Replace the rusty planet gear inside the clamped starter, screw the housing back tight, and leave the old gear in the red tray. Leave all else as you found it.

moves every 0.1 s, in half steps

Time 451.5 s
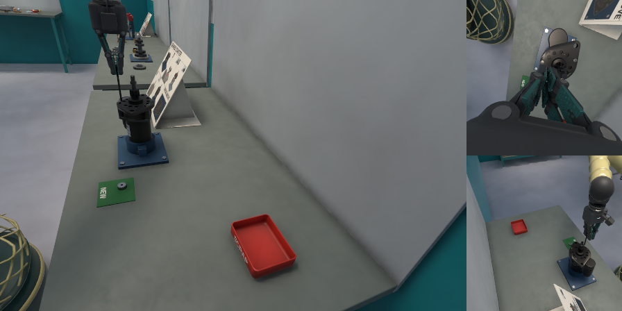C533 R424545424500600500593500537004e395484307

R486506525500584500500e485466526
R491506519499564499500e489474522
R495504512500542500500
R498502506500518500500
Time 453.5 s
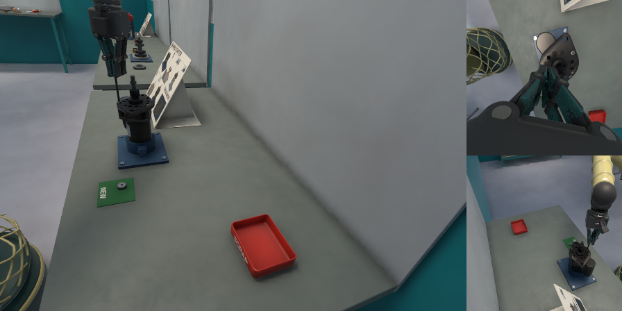C533 R422548429500600500599500486004e393478312

R497500500500484500500
R496502502500466500500
R493502502500446500500e514524494
R492502501500428500500
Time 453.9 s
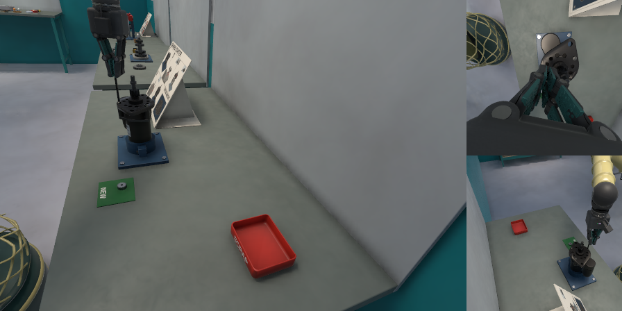C533 R421548429500600500600500510004e394481312

R491502498501416501500
R491502498501410501500e520534486
R491502495501408501500e520538486
R493502493500408503500e516534488
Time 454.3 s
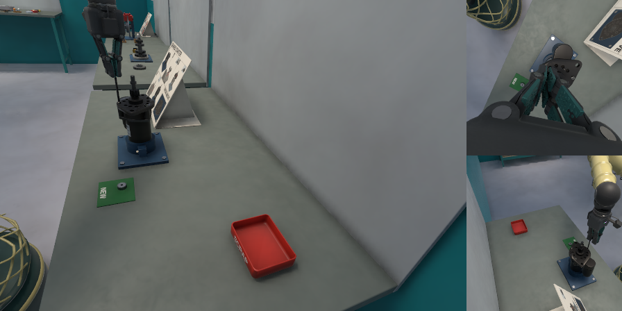C533 R419548428501600500572500569004e398487309

R494502492500408503500e515532486
R494502492500408503500e515532486
R497502492500414503500e513530488
R498502493500422503500
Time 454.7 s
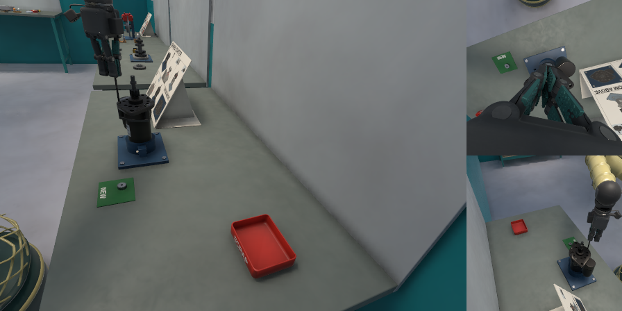C533 R418548426501600499513500599004e401494307

R500502494500438503500
R501502496501456501500
R500504497501478501500
hold
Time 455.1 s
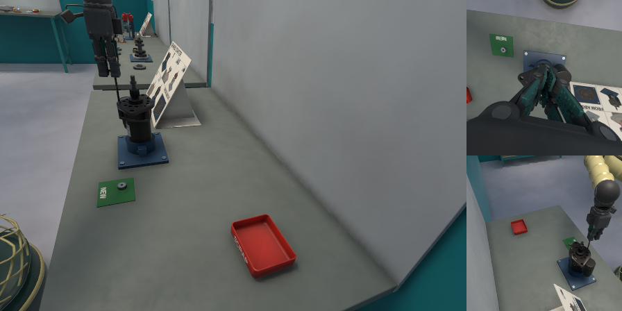C533 R418548425500600500480500598004e402496305

hold
R500502503499510501500
R500500503499520501500
R500500503500516500500
